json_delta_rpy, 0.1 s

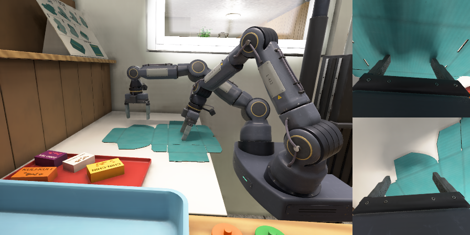R 634 -300 62, -6 1 -100, -95 30 6, 104. L 400 -170 17, 35 0 -94, -1 100 0, 100. Base. Camera 462 725 323, -3 -97 -25, -100 2 3

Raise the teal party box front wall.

{"right": {"position": {"x": 0.2, "y": -0.7, "z": -1.9}}}
